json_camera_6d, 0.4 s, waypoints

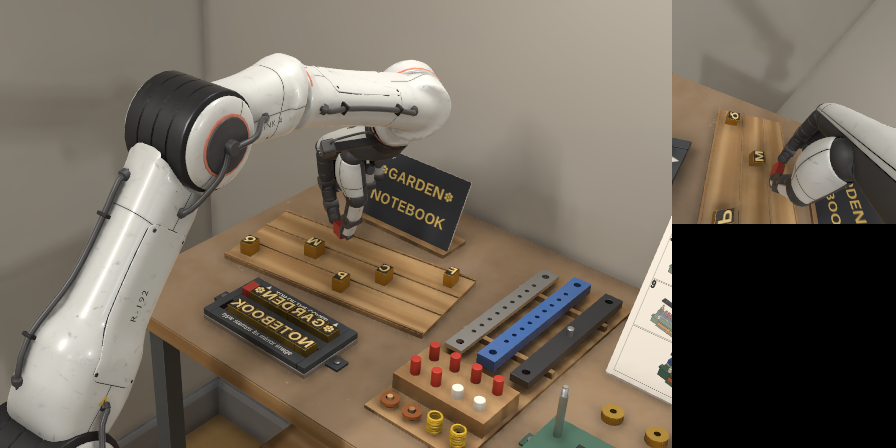R 9 -6 1560, -4 84 54, -45 -50 74, 6, tips 22 48 177, 22 88 178, 9 62 94, -14 58 84, -30 58 76. Base. Camera 870, 3 -86 -52
{"arm": {"position": [0.009, -0.006, 1.560], "rotation": [-0.892, 0.214, -0.398, -0.450, -0.499, 0.740], "gripper": 0.006, "thumb": [0.022, 0.048, 0.177], "index": [0.022, 0.088, 0.178], "middle": [0.009, 0.062, 0.094], "ring": [-0.014, 0.058, 0.084], "little": [-0.030, 0.058, 0.076]}, "base": [0.000, 0.000, 0.000]}

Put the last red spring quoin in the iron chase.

{"arm": {"position": [-0.050, 0.017, 1.513], "rotation": [-0.998, 0.010, -0.056, -0.053, -0.541, 0.839], "gripper": 0.000, "thumb": [0.022, 0.060, 0.173], "index": [0.024, 0.075, 0.174], "middle": [0.009, 0.063, 0.089], "ring": [-0.014, 0.060, 0.080], "little": [-0.030, 0.059, 0.073]}, "base": [0.000, 0.000, 0.000]}
